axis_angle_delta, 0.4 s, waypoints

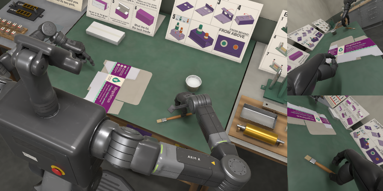R 429 -277 851, 0 0 -100, 78 63 0, 28, tips 15 25 125, 23 68 126, 7 68 125, -10 40 66, -21 39 60. L 475 260 853, -11 -22 -97, -44 89 -15, 0, tips 33 -78 95, 29 -110 122, 5 -40 64, -10 -37 59, -22 -38 55. Base. Camera -319 -427 1976, 54 24 -81, 42 -91 1

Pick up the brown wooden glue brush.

right position: 0.0 -0.1 -3.8; gripper: 2.8; thumb: 0.0 0.0 0.0; index: 0.0 0.0 0.0; middle: 0.0 0.0 0.0; ring: 0.0 0.1 0.0; little: 0.1 -0.1 0.0
left position: 0.0 0.0 0.0; rotation: -0.44 0.89 -0.08 0.1; thumb: 0.0 0.0 0.1; index: 0.0 0.0 0.0; middle: 0.0 0.0 0.0; ring: 0.0 0.0 0.0; little: 0.0 0.0 0.0
